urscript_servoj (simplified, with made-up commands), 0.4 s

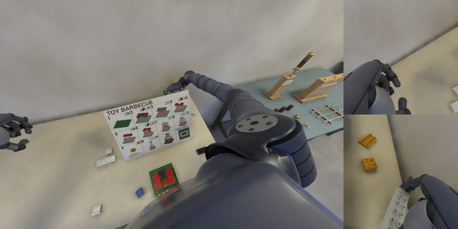R joints 40 53 -44 64 89 -51 -43, 600 -414 54, 0 0 -100, 82 57 0, 90, tips 15 -7 124, 24 98 125, 6 98 125, -10 41 61, -21 40 56. L joints 61 54 -40 123 62 -93 40, 501 221 331, -1 0 -100, -97 23 1, 12, tips 18 -28 106, 17 -66 108, 6 -44 74, -10 -40 66, -22 -39 59. Torso joints 700. Base. Head -37 53. Camera 110 -43 663, 48 -36 -80, -60 -80 0
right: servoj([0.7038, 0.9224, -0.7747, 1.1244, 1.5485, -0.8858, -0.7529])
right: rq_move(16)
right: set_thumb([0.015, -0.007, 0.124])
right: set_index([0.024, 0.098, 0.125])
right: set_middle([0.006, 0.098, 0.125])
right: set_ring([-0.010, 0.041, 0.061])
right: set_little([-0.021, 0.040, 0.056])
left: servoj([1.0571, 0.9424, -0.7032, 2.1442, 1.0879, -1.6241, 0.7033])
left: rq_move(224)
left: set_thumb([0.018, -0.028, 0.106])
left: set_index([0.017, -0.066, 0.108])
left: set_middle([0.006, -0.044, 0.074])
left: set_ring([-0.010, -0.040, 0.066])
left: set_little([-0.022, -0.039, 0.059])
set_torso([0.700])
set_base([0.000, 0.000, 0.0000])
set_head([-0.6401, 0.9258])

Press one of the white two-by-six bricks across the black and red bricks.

right: servoj([0.6841, 0.9975, -0.6973, 1.0062, 1.7366, -1.0325, -1.0917])
right: rq_move(55)
right: set_thumb([0.016, 0.029, 0.125])
right: set_index([0.023, 0.079, 0.126])
right: set_middle([0.006, 0.082, 0.124])
right: set_ring([-0.010, 0.041, 0.058])
right: set_little([-0.021, 0.040, 0.053])
left: servoj([1.0554, 0.9436, -0.7030, 2.1435, 1.0876, -1.6219, 0.7020])
left: rq_move(223)
left: set_thumb([0.018, -0.029, 0.105])
left: set_little([-0.021, -0.039, 0.059])
set_base([0.000, 0.000, 0.0001])
set_head([-0.6378, 0.9248])
